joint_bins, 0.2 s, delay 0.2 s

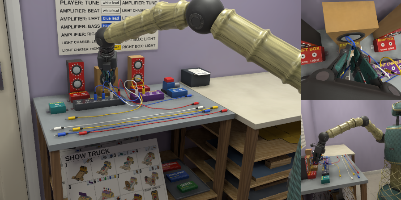R joints 120 -7 -18 53 -2 -54 56, 1051 -330 90, 25 -36 -90, -82 -57 0, 11. Torso joints 525. Base. Camera 131 739 503, 51 -79 -34, -83 -55 3

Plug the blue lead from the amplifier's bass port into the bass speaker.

127 128 128 128 128 129 128 13 128 128 128 128
